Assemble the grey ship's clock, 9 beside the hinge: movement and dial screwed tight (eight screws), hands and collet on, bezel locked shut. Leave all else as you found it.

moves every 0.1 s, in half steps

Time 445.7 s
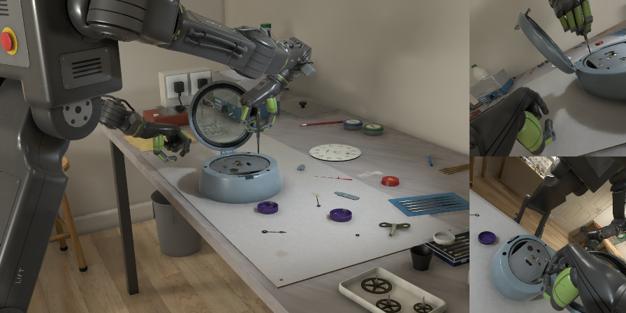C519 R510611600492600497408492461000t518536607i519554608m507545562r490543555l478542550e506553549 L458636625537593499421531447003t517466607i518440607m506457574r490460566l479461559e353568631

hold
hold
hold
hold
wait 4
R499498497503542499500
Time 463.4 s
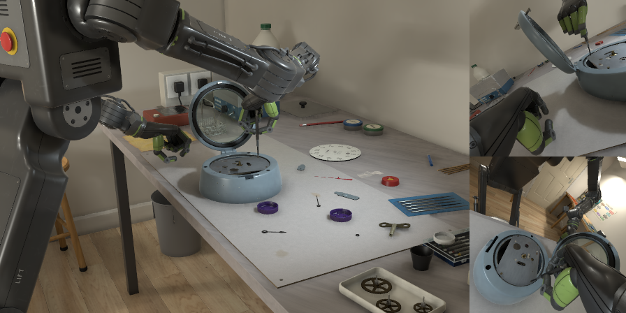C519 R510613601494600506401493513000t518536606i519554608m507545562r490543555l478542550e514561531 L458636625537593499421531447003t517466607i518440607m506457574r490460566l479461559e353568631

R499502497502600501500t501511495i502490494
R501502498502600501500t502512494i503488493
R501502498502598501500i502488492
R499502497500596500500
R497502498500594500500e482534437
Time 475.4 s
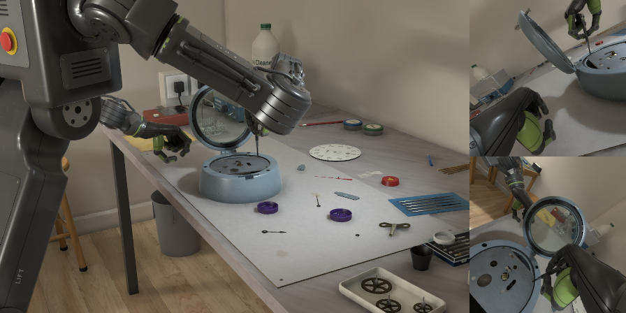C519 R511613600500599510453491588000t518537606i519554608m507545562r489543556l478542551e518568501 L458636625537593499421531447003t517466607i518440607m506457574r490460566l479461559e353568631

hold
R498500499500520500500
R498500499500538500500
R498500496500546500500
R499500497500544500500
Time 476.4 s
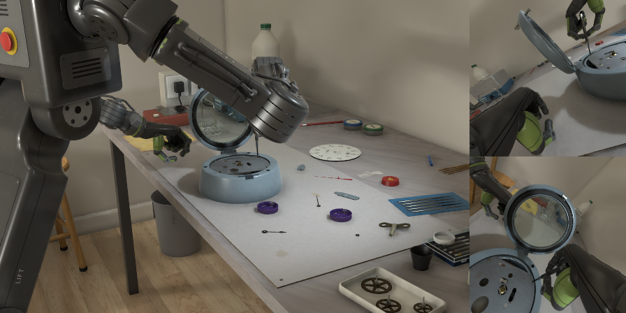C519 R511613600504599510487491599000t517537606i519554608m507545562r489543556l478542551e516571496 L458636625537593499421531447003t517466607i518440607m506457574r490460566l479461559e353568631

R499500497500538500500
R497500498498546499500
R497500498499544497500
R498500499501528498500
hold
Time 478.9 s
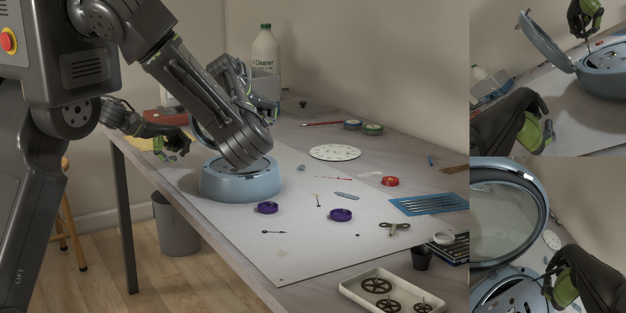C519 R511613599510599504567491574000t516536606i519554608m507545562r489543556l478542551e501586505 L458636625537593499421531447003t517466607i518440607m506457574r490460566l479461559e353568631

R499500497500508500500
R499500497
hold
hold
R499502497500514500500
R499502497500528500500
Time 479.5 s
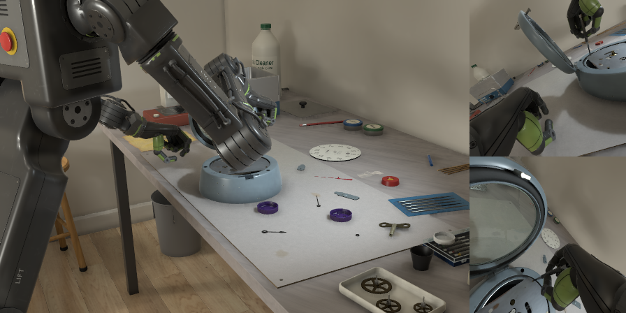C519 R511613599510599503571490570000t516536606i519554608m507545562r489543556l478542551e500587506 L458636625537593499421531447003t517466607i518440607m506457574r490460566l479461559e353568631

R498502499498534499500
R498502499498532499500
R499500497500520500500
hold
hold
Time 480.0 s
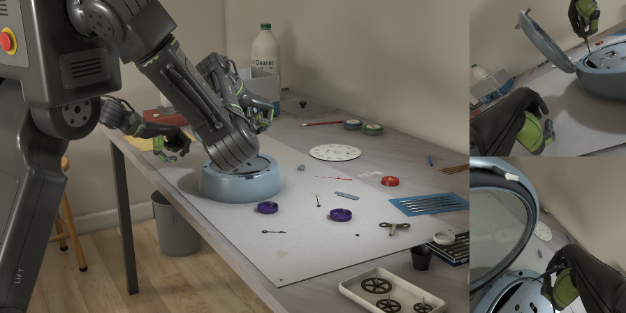C519 R511613599511599501584491554000t517537606i519553608m507545562r489543556l478542551e495589511 L458636625537593499421531447003t517466607i518440607m506457574r490460566l479461559e353568631

hold
R500498500500478500500
R500496500500458500500
R501496498500456500500e536478464
R501492498500464500500t504518489i504484488
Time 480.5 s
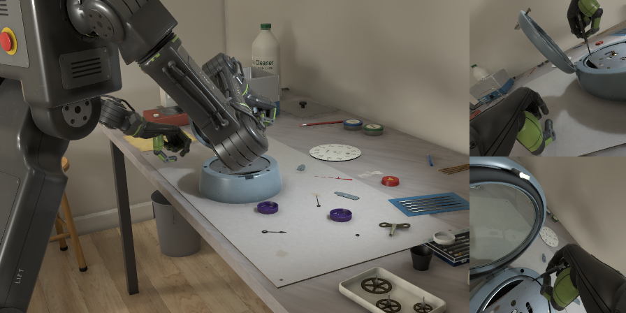C519 R511613599510599503569491571000t518536606i519553608m507545562r489543556l478542551e500586506 L458636625537593499421531447003t517466607i518440607m506457574r490460566l479461559e353568631

R501488498500478500500t504516490i504485489
R499486497t503514492i503487491l500500499
Rt502510495i502491494r500501499
Rt501509495
hold
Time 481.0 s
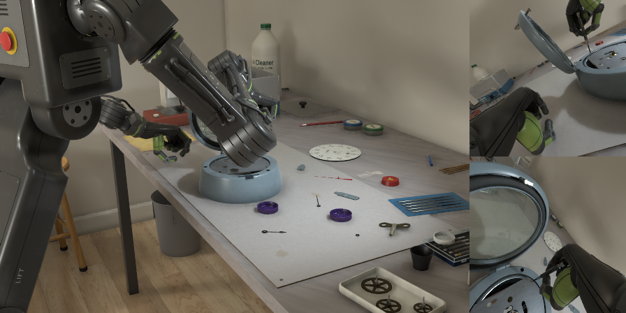C519 R511611599510599504562491578000t519536606i519553608m507545562r490544555l478542550e503584504 L458636625537593499421531447003t517466607i518440607m506457574r490460566l479461559e353568631

hold
hold
hold
R499496502
hold
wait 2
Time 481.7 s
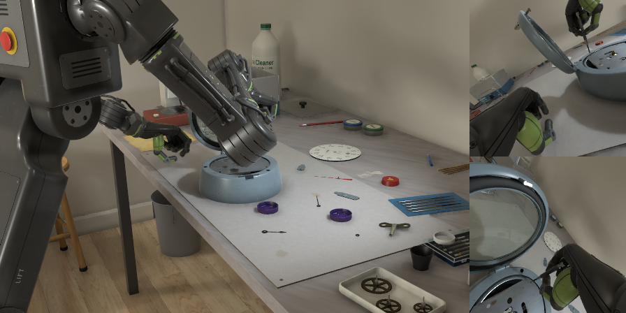C519 R511611600510599504562491578000t519536606i519553608m507545562r490544555l478542550e503584505 L458636625537593499421531447003t517466607i518440607m506457574r490460566l479461559e353568631

Rt501508496i502492495r500500501l500500501
Rt500508496
Rt500507497i501493495
Rl501500500
Rt501506497
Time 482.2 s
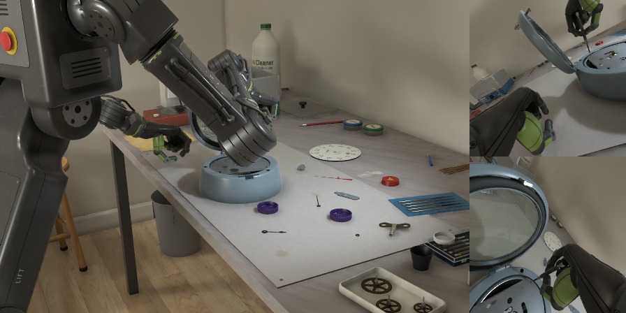C519 R511611600510599504562491578000t518536607i520554608m507545562r490544556l478542551e503584505 L458636625537593499421531447003t517466607i518440607m506457574r490460566l479461559e353568631

hold
R501498491502496501500i500494496
R511496459502478501500
R519494424503460502500
R524496403502450504500
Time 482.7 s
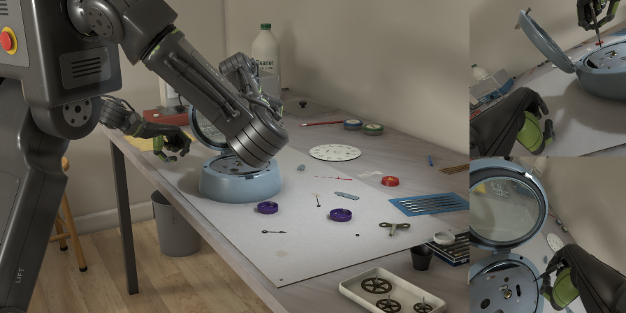C519 R514611589508599507545490589000t519536606i519553608m507545562r490544556l478542551e507580492 L458636625537593499421531447003t517466607i518440607m506457574r490460566l479461559e353568631

R525498401502450501500m500500501
R518502426500462500500t501508496i502493495
R511506455500476500500t501509496i502491495
R503504481t501508496i502492495
Rt501506498i500494496r500500499
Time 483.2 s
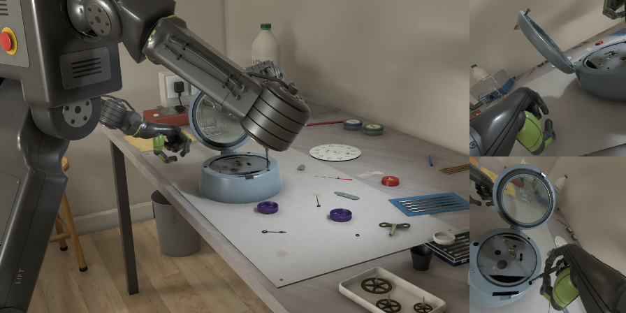C519 R517612575506599509522490597000t518536607i523553608m507545563r490544556l478542551e514566471 L458636625537593499421531447003t517466607i518440607m506457574r490460566l479461559e353568631

R498498499i498493495
hold
Ri500494496
R498500496500498500500
R496502495
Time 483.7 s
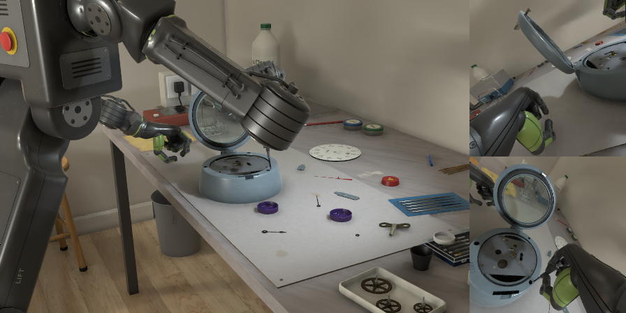C519 R517612575506599509521490597000t519536607i519553608m507545563r490543556l478542551e514565471 L458636625537593499421531447003t517466607i518440607m506457574r490460566l479461559e353568631

R496504495
R496506495
R498514496
R499522497t501507496i501493496
R500530500t500508495i501493496
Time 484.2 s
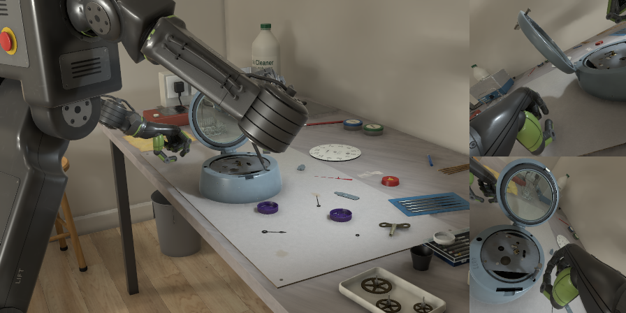C519 R517616574506599509521490597000t519539605i520550606m507545563r490543556l478542551e513566470 L458636625537593499421531447003t517466607i518440607m506457574r490460566l479461559e353568631

R499530502t500508496i501493497
R497530501t500509495i501492496
R498518499t501511494i502490494
Rt501512494i502490494
hold
R498498499t501512493
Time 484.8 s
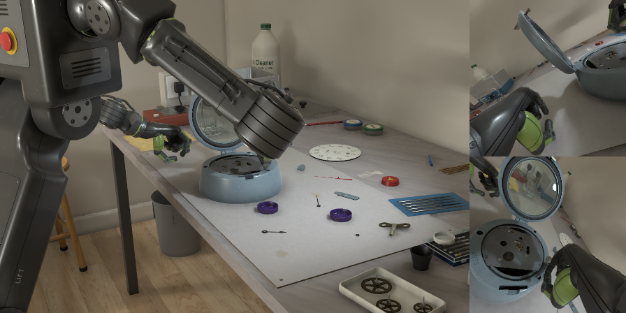C519 R517621574506599509521490597000t518540606i520550607m507545563r490543556l478542551e511569471 L458636625537593499421531447003t517466607i518440607m506457574r490460566l479461559e353568631

Rt500508494i501494495m500500501r500499501l500499501
Rt500499499i500503499m500499505r500498503l501498503
Rt499491501i498512501m499498508r500496507l501498504
Rt499489502i497514502m499500506r500499505l501498507
Rt499492501m500500506r500500504
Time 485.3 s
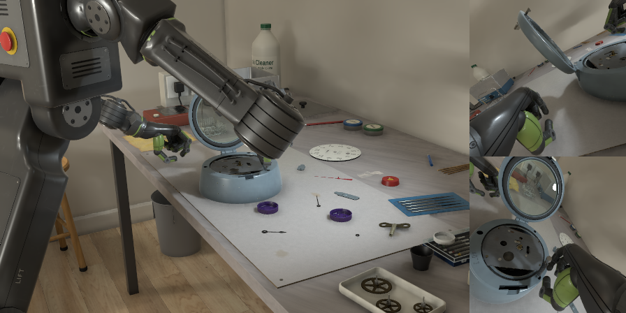C519 R517622574506599509521490597007t517531607i519562608m506544571r490540562l479539557e511569471 L458636625537593499421531447003t517466607i518440607m506457574r490460566l479461559e353568631

Ri499504500m500500504r500500502
Ri499500500r500500502
Rr500500502l500500501
Rr500500502
Rt500501500
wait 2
R492494497503500485500t500498500i500502500
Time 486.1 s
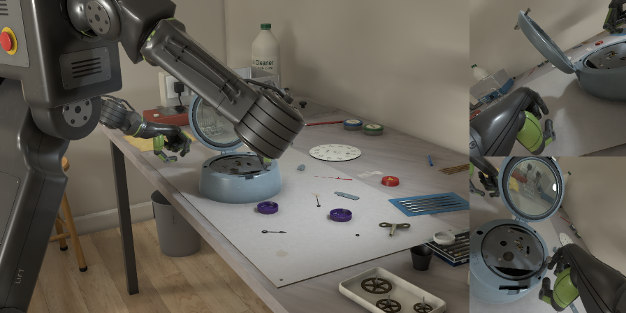C519 R517621574507599509521490597008t517531607i518564608m506543574r490540566l478539560e511569471 L458636625537593499421531447003t517466607i518440607m506457574r490460566l479461559e353568631

R484490494504502472500
R480488494506504466500
R482488495507502468500
R485492497504502476500
R487496498504502483500i500499500
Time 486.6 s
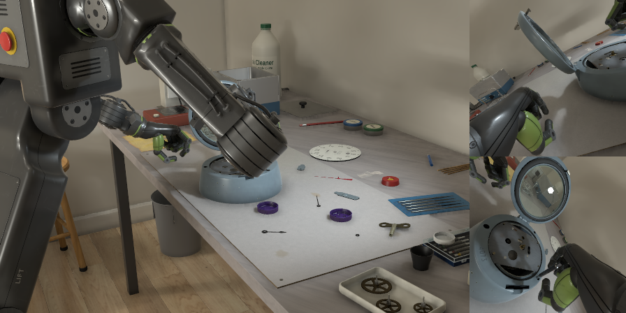C519 R514619573533594513519480596011t517529607i518566608m506544574r490540566l478539560e504575468 L458636625537593499421531447003t517466607i518440607m506457574r490460566l479461559e353568631

R487498501501500491500
R489500502
R493500500
hold
hold
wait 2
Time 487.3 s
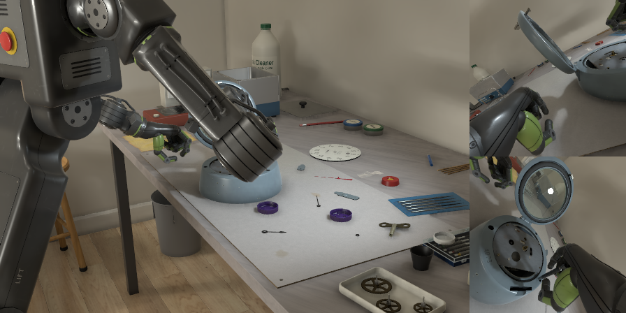C519 R513619574535593513518479596011t517529607i518565608m506544574r490540566l478539560e502577468 L458636625537593499421531447003t517466607i518440607m506457574r490460566l479461559e353568631

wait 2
Rt500505500i500495500
R499498497
Ri500494500
Ri501494500
Rt500501500i501494500
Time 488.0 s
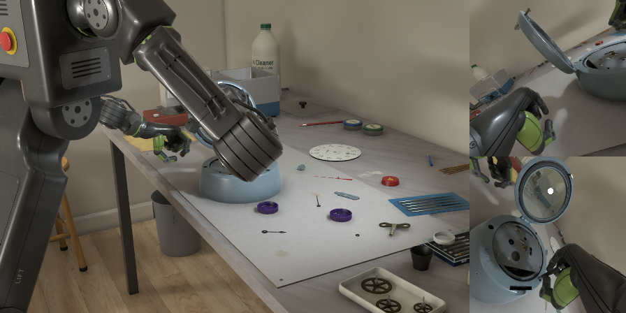C519 R513619573535593513518479596002t517534607i518557609m506543574r490540566l478539560e503577468 L458636625537593499421531447003t517466607i518440607m506457574r490460566l479461559e353568631

Rt500502500i501494500
Rt500503500i500494499
Rt500503500i500499499
Rt501500499i501497498
Rt501503497i501494496m500500498r500500499l501501499
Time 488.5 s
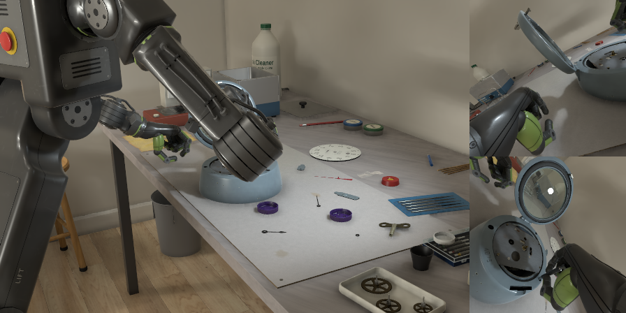C519 R513619574535593513518479596000t517535607i519554609m506543574r490540566l478539559e503577468 L458636625537593499421531447003t517466607i518440607m506457574r490460566l479461559e353568631

Rt501506496i502491495m500500497r500500497l501500497
Rm500500497l501500497
R498498499499500502500t501508496i502491494m500500497r500500497l501500497
R503496499496498514500t501510495i501489493m500500497r500500497l501500497
R510494499492496526500t501510494m500500497
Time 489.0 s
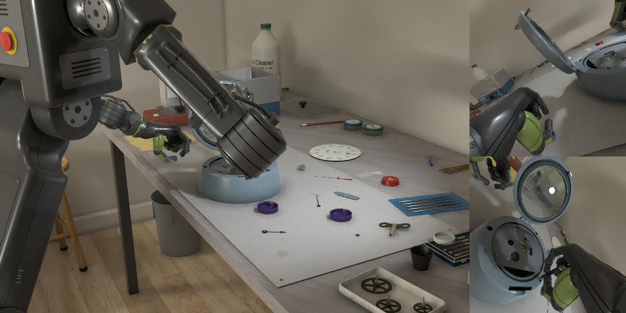C519 R513619574528595511519483597000t517536606i521553608m506544569r490540561l479539555e504576469 L458636625537593499421531447003t517466607i518440607m506457574r490460566l479461559e353568631

R515492503491496532500t502511494i498488492m500500497r500500497l500500498
R515492503491498532500m500500497l500500498
R514488504492498531500m500500497r500501497l500501498
R511484502492496526500m500500497
R504478501496498517500
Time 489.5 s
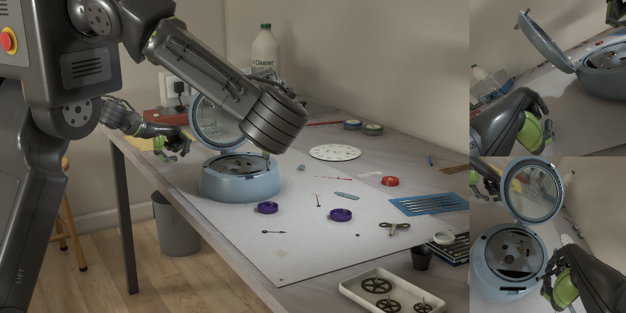C519 R516617574502600504519496598000t517536606i520553608m506544564r490541557l479540552e513567472 L458636625537593499421531447003t517466607i518440607m506457574r490460566l479461559e353568631

R500474500t502512494m500501498r499501499l500501499
R497474501
R498472499
R498472499r500502499l500501499
R498474499
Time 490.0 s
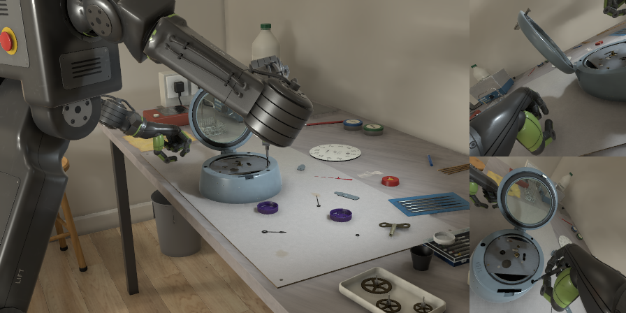C519 R516610574501600504519496598000t517536606i520553608m506545563r490543556l478541551e515565472 L458636625537593499421531447003t517466607i518440607m506457574r490460566l479461559e353568631

R498484499
hold
hold
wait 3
R478496507504468498500
R461494515507438497500
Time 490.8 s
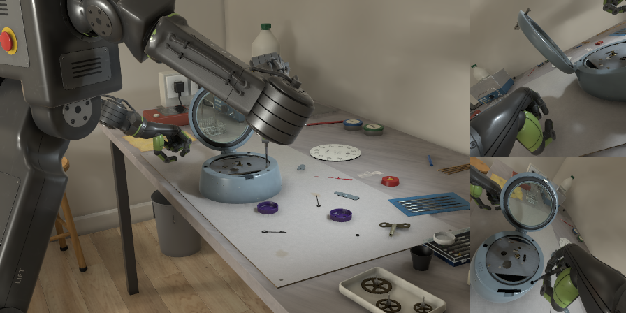C519 R514609575501600505510495599000t517536606i520553608m506545563r490543556l478542551e516563473 L458636625537593499421531447003t517466607i518440607m506457574r490460566l479461559e353568631

R458494520507426497500
R458496523504426501500
R457496524502426501500
R455496525500424500500
R456496523500426500500
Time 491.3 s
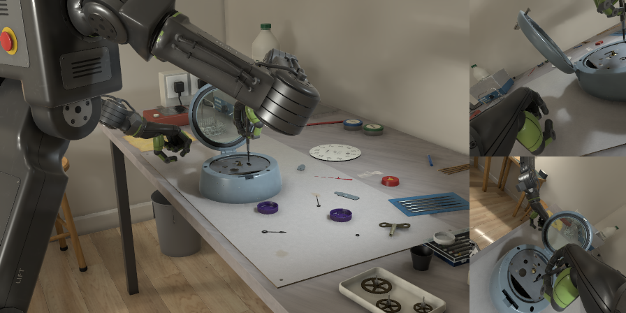C519 R503609581497600506444493582000t517536606i520553608m506545563r490543556l478542551e519564485 L458636625537593499421531447003t517466607i518440607m506457574r490460566l479461559e353568631

R456496523502426501500
R457498522502424501500
R457498522500424500500
R457496522501426498500
R458496523501426498500
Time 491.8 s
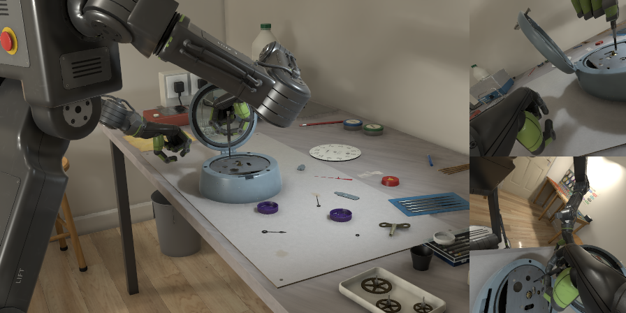C519 R491608588493600503404492526000t517536606i520553608m506545563r490543556l478542551e518567509 L458636625537593499421531447003t517466607i518440607m506457574r490460566l479461559e353568631

R458498520500426500500
R461500519500430500500
R468506515500444500500
R479510510500464500500
R489506502500482500500
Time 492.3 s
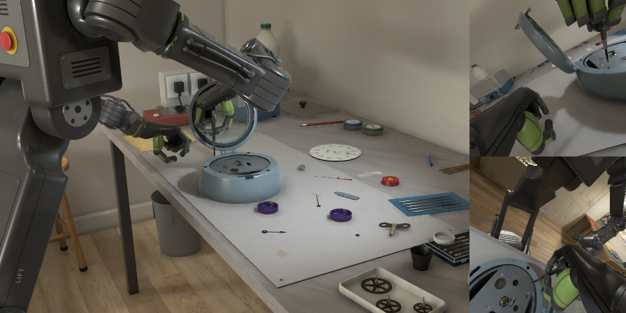C519 R482610593492600499405492471000t517536606i520553608m506545563r490543556l478542551e511565531 L458636625537593499421531447003t517466607i518440607m506457574r490460566l479461559e353568631

hold
hold
hold
hold
hold
hold
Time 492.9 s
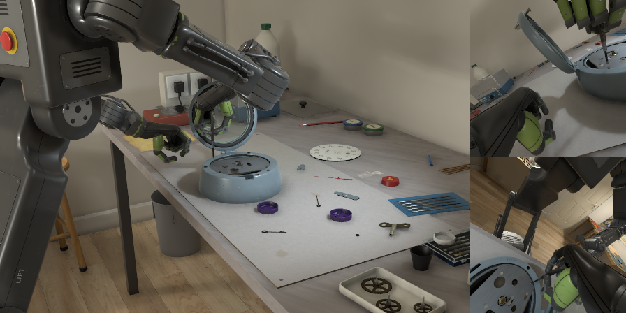C519 R482610593492600498406492468000t517536606i520553608m506545563r490543556l478542551e511565531 L458636625537593499421531447003t517466607i518440607m506457574r490460566l479461559e353568631

R499504497500504500500
R499510497500508500500
R501508498
hold
hold
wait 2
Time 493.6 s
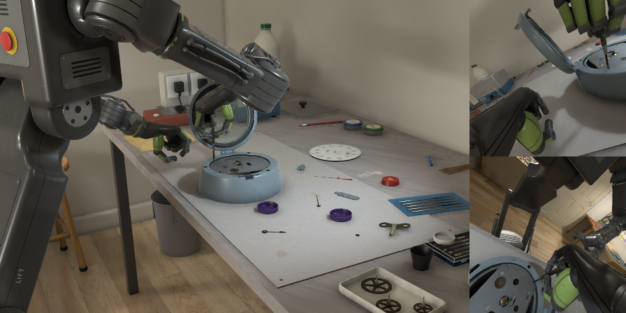C519 R482612593492600499404492472000t517536606i520553608m506545563r490543556l478542551e511566531 L458636625537593499421531447003t517466607i518440607m506457574r490460566l479461559e353568631

hold
Rt503512494i502487491
hold
hold
hold
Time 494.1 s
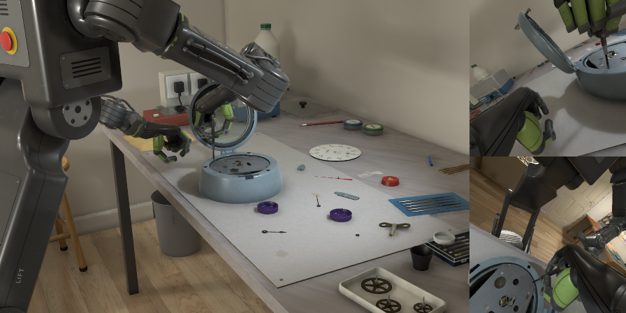C519 R482612593492600499404492472000t518535606i519553608m506545563r490543556l478542551e511566531 L458636625537593499421531447003t517466607i518440607m506457574r490460566l479461559e353568631

hold
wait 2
R499500497501502498500
R499502497500510500500
R499502497500522500500
R499502497500542500500
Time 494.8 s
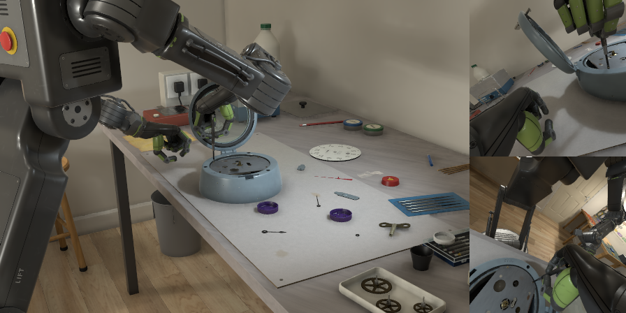C519 R482612593493600500402493483000t518535606i519553608m506545563r490543556l478542551e511567528 L458636625537593499421531447003t517466607i518440607m506457574r490460566l479461559e353568631

R499502497500564500500
R501502496500582500500e518518418
R501502496500592500500
R499502497500596500500
R501502498500598500500
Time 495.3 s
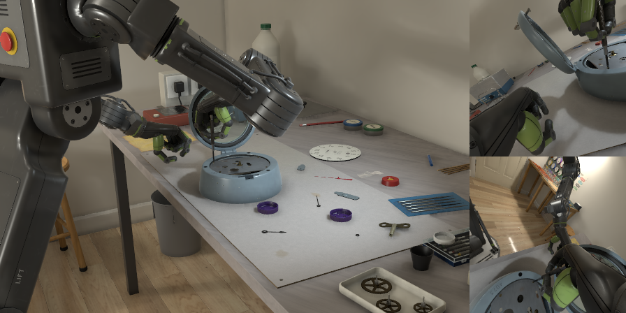C519 R483612593495600505419493559000t518535606i519553608m506545562r490543556l478542551e515571508 L458636624537593499421531447003t517466607i518440607m506457574r490460566l479461559e353568631

R498502499500598500500
R498502499500596500500
R497502498500596500500e465540459
R498502499501596498500
R498502499501596498500
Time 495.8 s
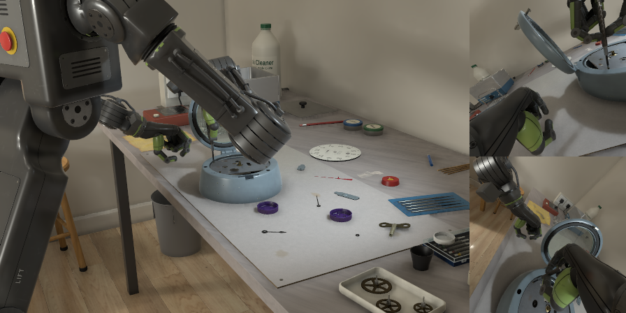C519 R483612593501600507495493600000t518535606i519553608m506545562r490543556l478542551e508579495 L458636625537593499421531447003t517466607i518440607m506457574r490460566l479461559e353568631

R498502499501596498500
R498500499501598498500
R498500499498598499500
R498500499498598499500
R498500496499590497500
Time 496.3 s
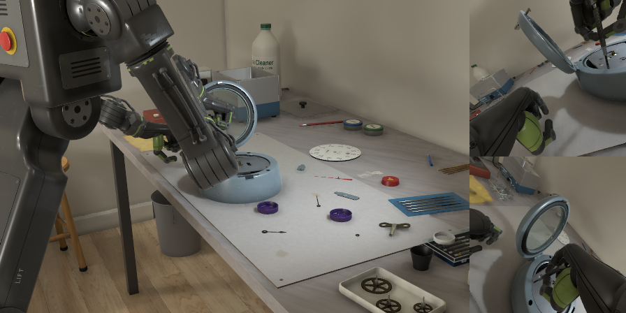C519 R483612593506600504574493566000t518535606i519553608m506545562r490543556l478542551e485595505 L458636625537593499421531447003t517466607i518440607m506457574r490460566l479461559e353568631

R498500496499558497500
hold
R499500497500504500500
hold
R499498497
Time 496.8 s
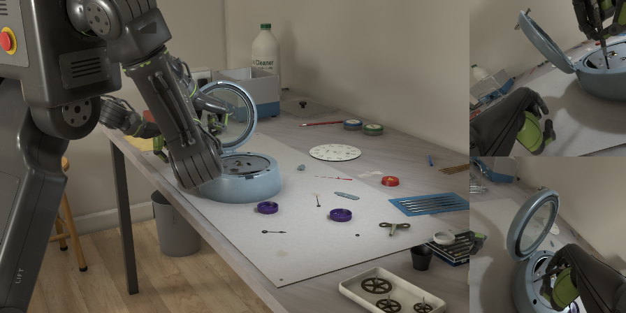C519 R483612593507600503585492552000t518535606i519553608m506545562r490543556l478542551e478597511 L458636625537593499421531447003t517466607i518440607m506457574r490460566l479461559e353568631

R501494498
R501490498501492503500
R501490498501456503500
R503492499502416501500e582472442
R502494497502396501500e602454433
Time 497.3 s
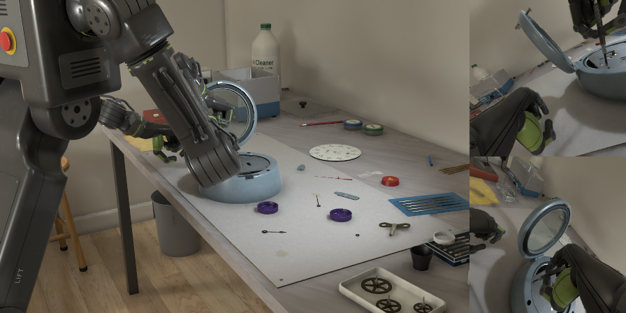C519 R483611593504600505556493583000t518535606i519553608m506545562r490543556l478542551e487595504 L458636625537593499421531447003t517466607i518440607m506457574r490460566l479461559e353568631

R502496497502392501500
R498498499502392501500
R498498499501394503500
R498496499501396503500
R500494500502396504500
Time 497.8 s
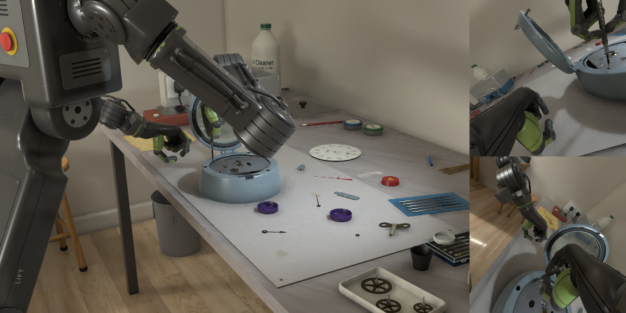C519 R483611593498600505461495592000t518535606i519553608m506545562r490543556l478542551e510577496 L458636625537593499421531447003t517466607i518440607m506457574r490460566l479461559e353568631

R500496500502398504500t501512494e531460547
R500496500502398501500
R496496499502396501500
R497496498502394501500
R497496498502392501500
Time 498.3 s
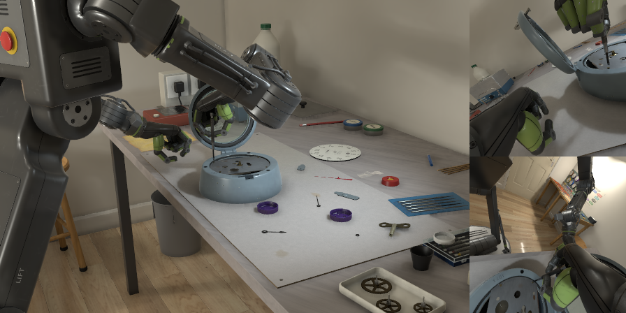C519 R482611593494600502402494520000t518535606i519553608m506545562r490543556l478542551e515569514 L458636625537593499421531447003t517466607i518440607m506457574r490460566l479461559e353568631

R497498498500392500500
R497498498500392500500
R498498496500396500500e478450598
R499496497498428499500
Re496476528
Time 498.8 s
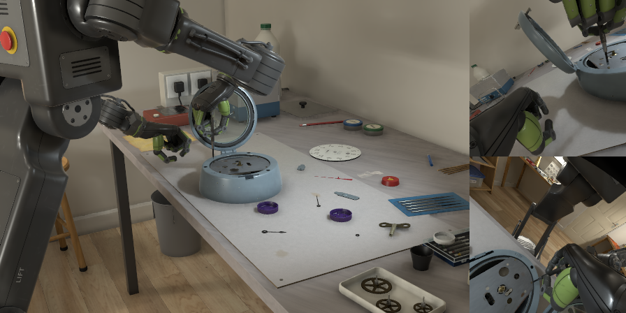C519 R482611593494600496419493442000t518535606i519553608m506545562r490543556l478542551e509560539 L458636625537593499421531447003t517466607i518440607m506457574r490460566l479461559e353568631

hold
hold
R499498497500500500500
hold
hold
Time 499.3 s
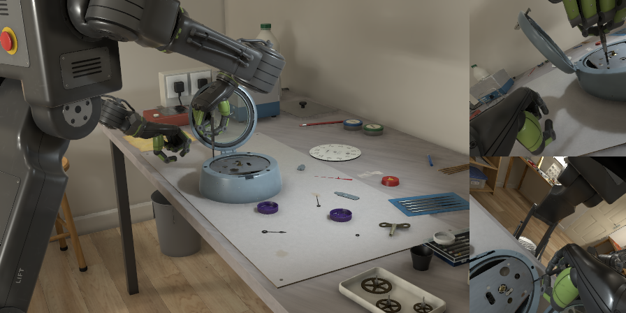C519 R482611593495600496419493442000t518535606i519553608m506545562r490543556l478542551e510559540 L458636625537593499421531447003t517466607i518440607m506457574r490460566l479461559e353568631

hold
hold
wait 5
R499502497500476500500e496480521
R499506497502454501500e491466539
R500504500502446501500e486458546
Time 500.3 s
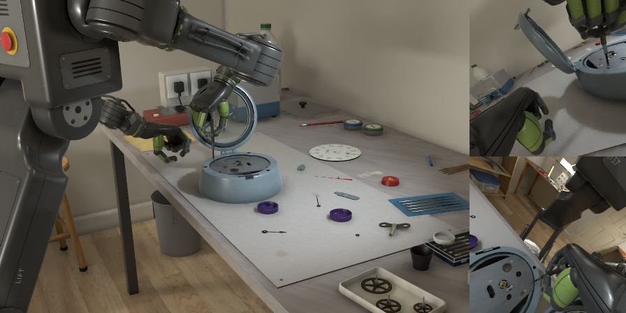C519 R482612592495600495430493429000t518535606i519553608m506545562r490543556l478542551e509555543 L458636625537593499421531447003t517466607i518440607m506457574r490460566l479461559e353568631

R499500497500450500500e486462539
R502498497501470498500
R501498496500490500500
hold
hold
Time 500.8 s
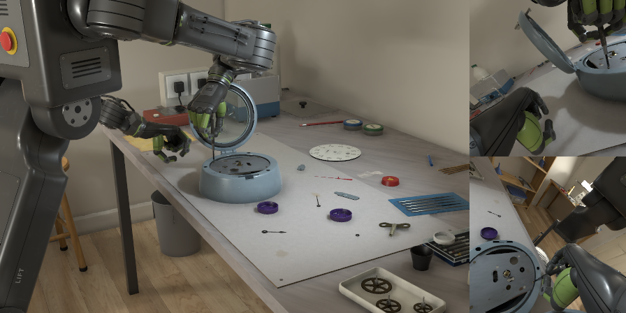C519 R482612592496600494449493414000t518535606i519553608m506545562r490543556l478542551e507551548 L458636625537593499421531447003t517466607i518440607m506457574r490460566l479461559e353568631

hold
hold
hold
R501500498e498492506
Rt500512494e500488507
R501502498501508498500e503488502
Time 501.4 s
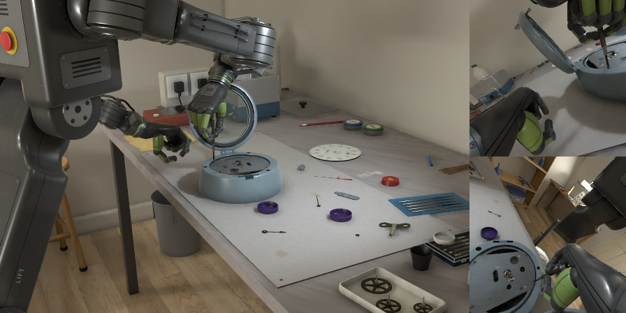C519 R482613592496600494448493415000t518535606i519553608m506545562r490543556l478542551e507549549 L458636625537593499421531447003t517466607i518440607m506457574r490460566l479461559e353568631

R499502497500520500500e508496491
R501500498500544500500
R501502498500566500500
R501502498500582500500
R501502498500592500500
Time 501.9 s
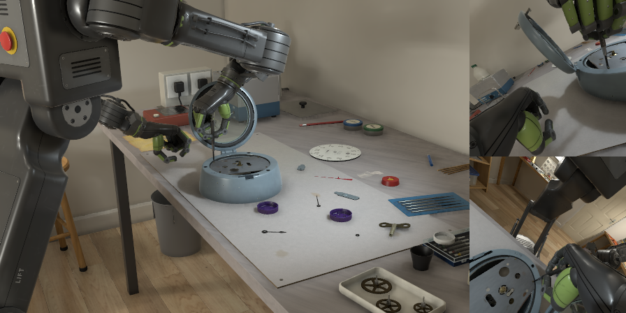C519 R482613593494600496411493454000t517535606i519553608m506545562r490543556l478542551e513551540 L458636625537593499421531447003t517466607i518440607m506457574r490460566l479461559e353568631

R501502498500596500500
R502502497501598498500
R502502497501598498500e537504402
R502502497502596501500
R501502498502592501500
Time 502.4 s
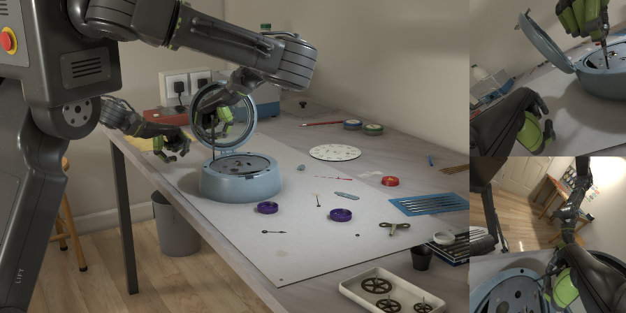C519 R483613593494600502409494541000t517535606i519553608m506545562r490543556l478542551e523553516 L458636625537593499421531447003t517466607i518440607m506457574r490460566l479461559e353568631

R501502498500588500500
R501502496500582500500
R498502496500576500500e501512452
R497502498500574500500e482548455
R498502496501578498500e461580457
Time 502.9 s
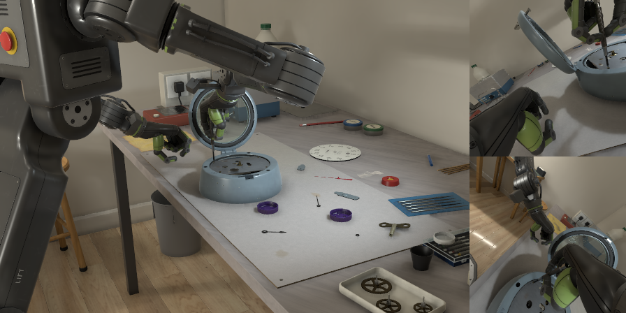C519 R483613593497600505461494592000t517535606i519553608m506545562r490543556l478542551e524557501 L458636625537593499421531447003t517466607i518440607m506457574r490460566l479461559e353568631

R501502496501584498500
R499502497501590498500
R501502498499596497500
R501500498499598497500
R499500497501598498500
